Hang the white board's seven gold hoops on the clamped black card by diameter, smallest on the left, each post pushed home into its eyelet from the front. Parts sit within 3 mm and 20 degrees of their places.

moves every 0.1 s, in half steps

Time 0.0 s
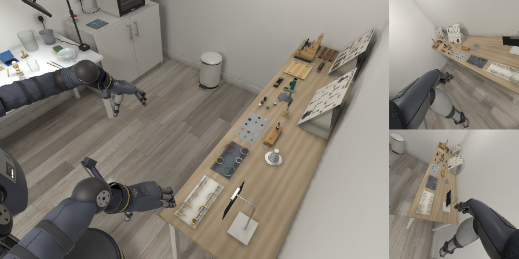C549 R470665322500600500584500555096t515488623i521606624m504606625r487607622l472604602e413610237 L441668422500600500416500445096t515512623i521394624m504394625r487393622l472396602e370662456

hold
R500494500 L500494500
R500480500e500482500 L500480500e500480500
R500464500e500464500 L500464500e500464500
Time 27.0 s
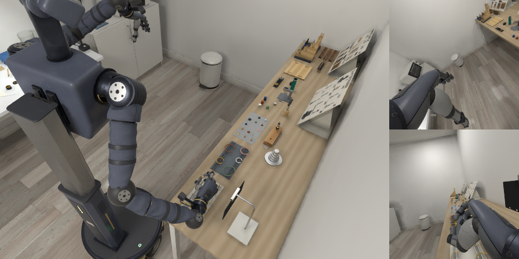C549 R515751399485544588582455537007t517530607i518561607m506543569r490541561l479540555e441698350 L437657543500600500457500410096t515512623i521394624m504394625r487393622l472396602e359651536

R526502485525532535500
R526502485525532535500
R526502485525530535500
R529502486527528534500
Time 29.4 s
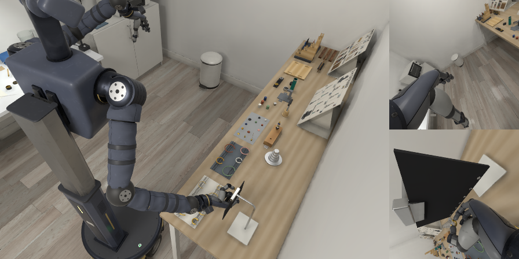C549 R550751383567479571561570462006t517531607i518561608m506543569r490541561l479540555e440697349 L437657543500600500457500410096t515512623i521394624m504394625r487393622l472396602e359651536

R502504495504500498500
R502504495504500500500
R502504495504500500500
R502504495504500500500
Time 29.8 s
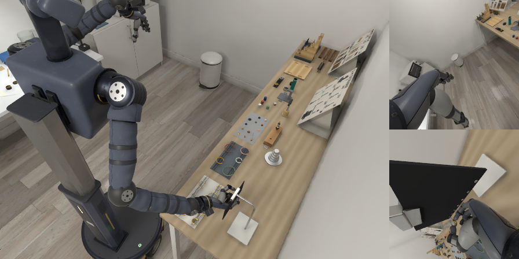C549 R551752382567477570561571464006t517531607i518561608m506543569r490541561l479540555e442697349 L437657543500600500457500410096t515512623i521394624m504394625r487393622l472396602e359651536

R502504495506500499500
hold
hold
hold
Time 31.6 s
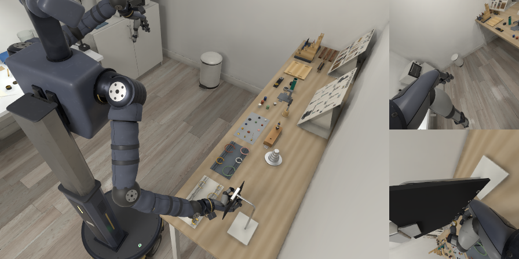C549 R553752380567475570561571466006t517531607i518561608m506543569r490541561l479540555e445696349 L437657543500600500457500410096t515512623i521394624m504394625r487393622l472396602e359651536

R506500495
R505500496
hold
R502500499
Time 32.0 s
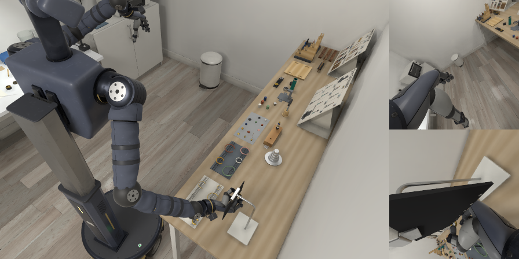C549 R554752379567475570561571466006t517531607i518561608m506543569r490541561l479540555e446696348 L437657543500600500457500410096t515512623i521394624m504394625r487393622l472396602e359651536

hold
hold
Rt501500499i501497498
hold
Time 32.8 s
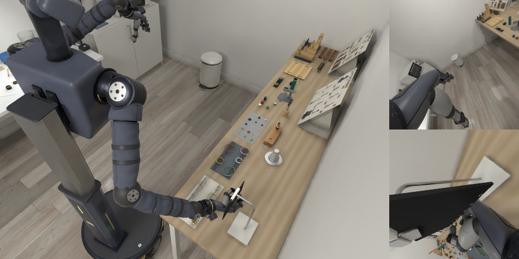C549 R554752379567475570561571466007t517531607i518561608m506543569r490541561l479540555e446696348 L437657543500600500457500410096t515512623i521394624m504394625r487393622l472396602e359651536

R496500497499500503500t499497500i499503500
R492502497493502512500t499495501i499505500
R488502497484504523500t500492502i499508500m500500502r500500501l500500501
R482504500478506533500t500495500m500500503r500500502l500500502
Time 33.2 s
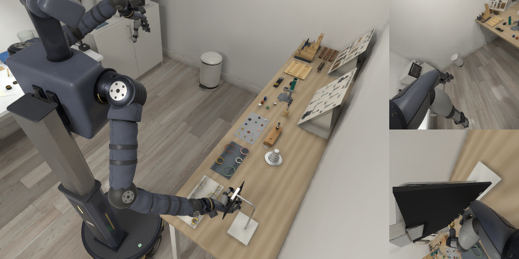C549 R552753378571490569551575459017t517524608i517568608m506543570r490541562l479540556e443694346 L437657543500600500457500410096t515512623i521394624m504394625r487393622l472396602e359651536

R480504505474508539500m500500504
R479508512471510542500m500500503r500500502l500500502
R481512520471508542500m500500502r500500502
R482514524473508541500
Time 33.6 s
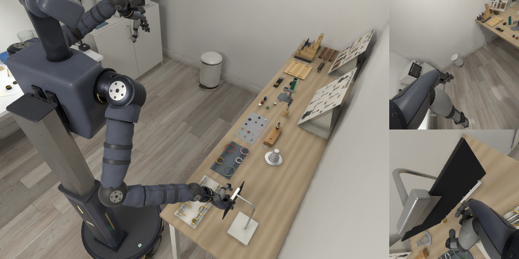C549 R548757381573526563524576440019t517523607i517570608m506543573r490541564l478540558e435694348 L436657543500600500457500410096t515512623i521394624m504394625r487393622l472396602e359651536

R484516527470508540500m500500501r500500502l500499501e510524522
R484520532471508542500e529524519
R483520535471510542500e547524520
R484522536471510542500l501500501e554530530
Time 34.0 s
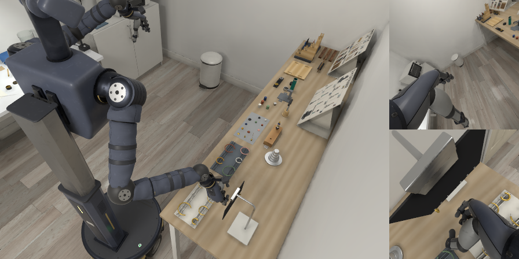C549 R543762387563560549497565424019t517523607i517570608m506543574r490541566l478539559e440700352 L437657543500600500457500410096t515512623i521394624m504394625r487393622l472396602e359651536

R487522537470508540500e555542551
R488524541471508542500
R488528541471510542500
R491528537471510542500
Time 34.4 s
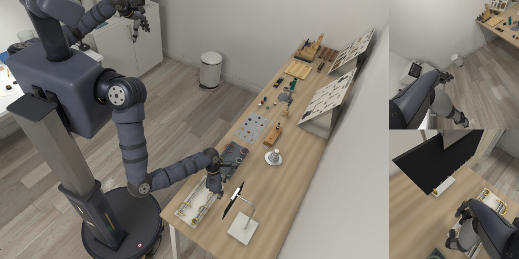C549 R540767394546583533477547415019t517523607i517570608m506543574r490541566l479539560e454707363 L437657543500600500457500410096t515512623i521394624m504394625r487393622l472396602e359651536

R493528537471508542500
R494528534471508542500
R496528529471510542500
R499530525473510541500
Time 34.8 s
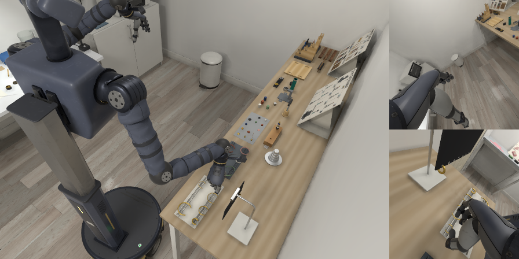C549 R537775401515599508459514410019t517523607i517570608m506543574r490541566l479539560e471711377 L437657543500600500457500410096t515512623i521394624m504394625r487393622l472396602e359651536

R499530522473508537500
R500526513482504524500
R498520505493502512500
hold
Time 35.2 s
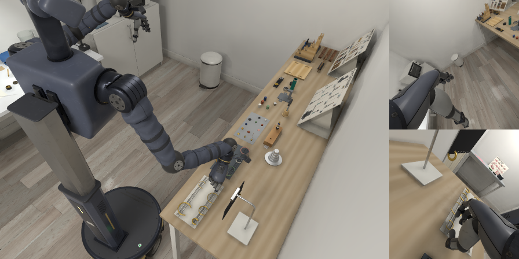C549 R536780403499600497455497411019t517523607i517570608m506543574r490541566l479539560e481710390 L437657543500600500457500410096t515512623i521394624m504394625r487393622l472396602e359651536

hold
R500500500
hold
hold
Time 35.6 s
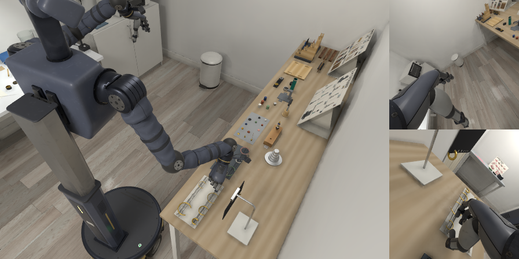C549 R536780403499600497455497411019t517523607i517570608m506543574r490541566l479539560e482710390 L437657543500600500457500410096t515512623i521394624m504394625r487393622l472396602e359651536

R500500500
hold
hold
R499502498500490500500
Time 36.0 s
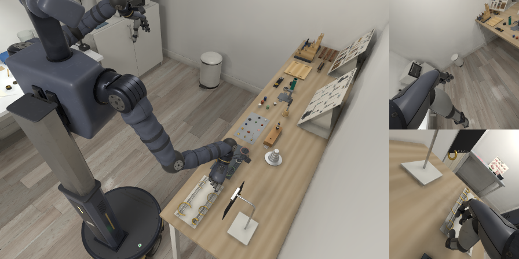C549 R536781403499600498456497410019t517523607i517570608m506543574r490541566l479539560e481710390 L437657543500600500457500410096t515512623i521394624m504394625r487393622l472396602e359651536

R499506498500480500500
R499512498500478500500e498496481
R499516498500480500500
R499518498500486500500
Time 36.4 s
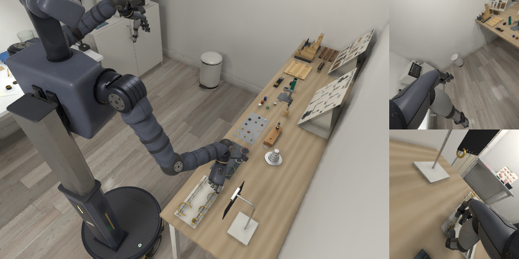C549 R536783402499600497469497405019t517523607i517570608m506543574r490541566l479539560e481710387 L437657543500600500457500410096t515512623i521394624m504394625r487393622l472396602e359651536

R500516500
R500512500
R500508500
hold
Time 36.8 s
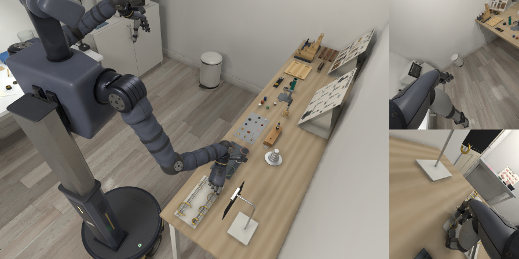C549 R536786402499600497472497404019t517523606i517570608m506543574r490541566l479539560e481710388 L437657543500600500457500410096t515512623i521394624m504394625r487393622l472396602e359651536

R498502501
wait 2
Rt501504500i501496500
Rt501505500i501495500
R499502498i501495500
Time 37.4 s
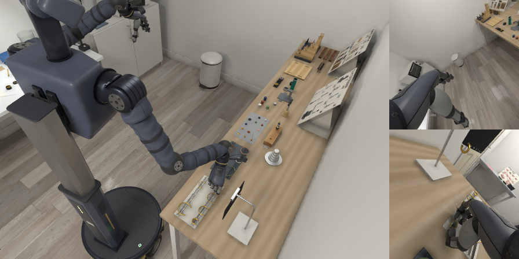C549 R536786403499600498472498404015t517526606i518567608m506543574r490541566l479539560e481710388 L437657543500600500457500410096t515512623i521394624m504394625r487393622l472396602e359651536

Ri500495500
Ri500495500
Rt500502501i500495500
Rt500499500i501498499
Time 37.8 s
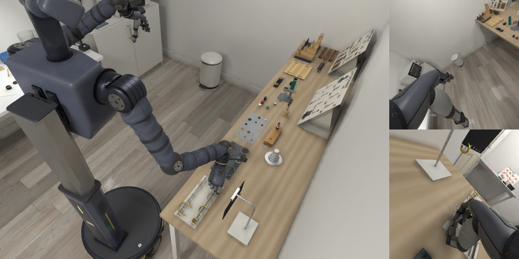C549 R536786402499600497472497404011t517528607i518563609m506543574r490541566l479539560e481710388 L437657543500600500457500410096t515512623i521394624m504394625r487393622l472396602e359651536

Rt500501499i501498498m500500497r500500497l500500497
hold
Rt500503500i500496499m500500497
Rt500503500m500500497r499500497l500500498
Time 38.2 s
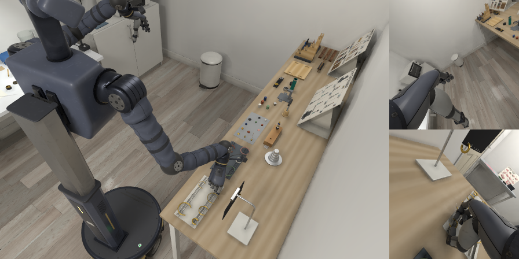C549 R536786403499600498472497404010t517528606i518563608m506543571r491541563l479539557e481710388 L437657543500600500457500410096t515512623i521394624m504394625r487393622l472396602e359651536

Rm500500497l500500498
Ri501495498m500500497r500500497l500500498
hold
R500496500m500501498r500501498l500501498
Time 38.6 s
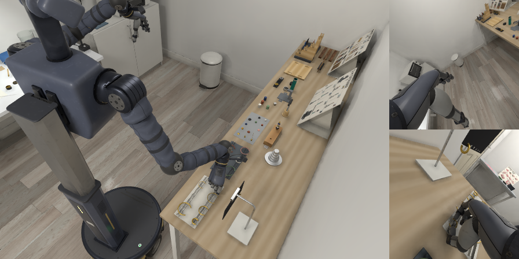C549 R536786403499600497472497404010t518528607i518563608m506543568r490540560l479540555e481710388 L437657543500600500457500410096t515512623i521394624m504394625r487393622l472396602e359651536

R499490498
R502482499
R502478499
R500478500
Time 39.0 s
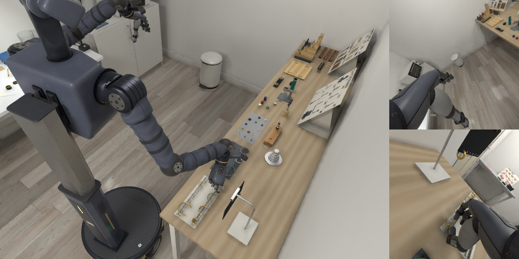C549 R536782402499600497472497404008t518530606i518560607m506544566r490541559l478541553e480710386 L437657543500600500457500410096t515512623i521394624m504394625r487393622l472396602e359651536

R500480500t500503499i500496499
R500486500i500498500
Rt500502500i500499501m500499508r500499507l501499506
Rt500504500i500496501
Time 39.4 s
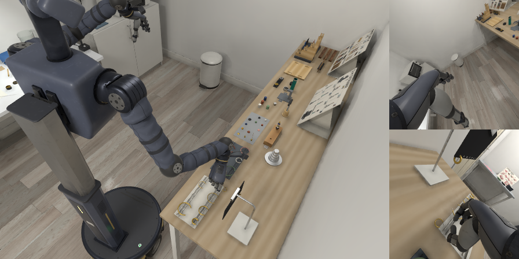C549 R536780402499600497472497404004t518532606i518558607m506544568r490541560l479540554e480710385 L437657543500600500457500410096t515512623i521394624m504394625r487393622l472396602e359651536

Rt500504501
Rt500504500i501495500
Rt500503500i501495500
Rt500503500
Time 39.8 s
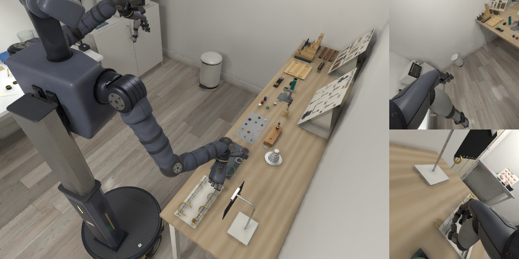C549 R536780402499600497472497404000t518536606i519553608m506543574r490540566l479539559e480710385 L437657543500600500457500410096t515512623i521394624m504394625r487393622l472396602e359651536

R504500500503508501500t500492502i498513500
R514498498504520505500t499488501i497519500
R524502495505530506500t499487501
R531512494505534506500
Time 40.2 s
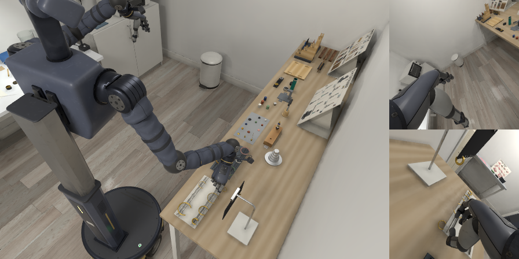C549 R540780402496600501456499410016t517525608i517569608m506543574r490540566l479539559e484709389 L437657543500600500457500410096t515512623i521394624m504394625r487393622l472396602e359651536

R529518495505530506500t500497499
R519518498506524504500
R508514498504516503500
hold
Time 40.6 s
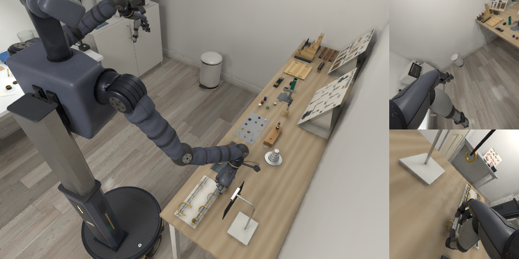C549 R543784401493600505442500418018t517524607i517570608m506543574r490540566l479539559e491706396 L437657543500600500457500410096t515512623i521394624m504394625r487393622l472396602e359651536

hold
hold
hold
hold
R498510501500502500500
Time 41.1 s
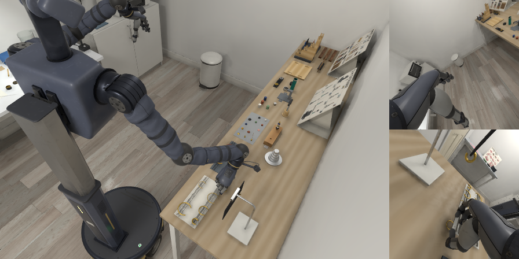C549 R543784401493600505443500418018t517524607i517570608m506543574r490540566l479539559e491706396 L437657543500600500457500410096t515512623i521394624m504394625r487393622l472396602e359651536

R498520501
R499522503
R500518500
R500512500
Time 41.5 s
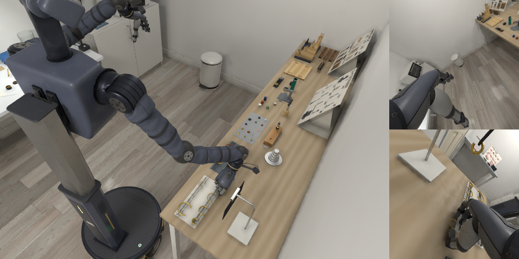C549 R543788402493600505442500419018t517524607i517570608m506543574r490540566l479539559e492706399 L437657543500600500457500410096t515512623i521394624m504394625r487393622l472396602e359651536

R500506500
R500504500
R500504500
hold
